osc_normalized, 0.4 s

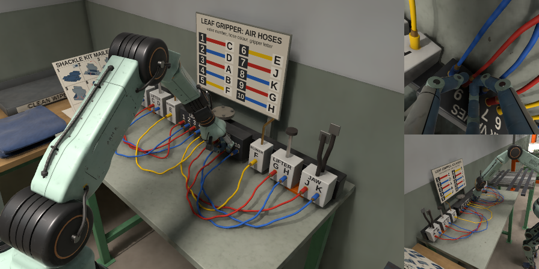R 630 151 55, 43 -17 -89, -6 98 -21, 5, tips 0 -14 146, 6 7 144, -4 8 144. Base. Camera -113 -495 752, 59 60 -54, 72 -70 0

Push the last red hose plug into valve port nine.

[-0.035, 0.002, -0.005, 0.008, 0.007, -0.006, 0.58, 0.000, 0.000, 0.000, 0.000, 0.000, 0.000, 0.000, 0.000, 0.000, 0.000, 0.000, 0.000]
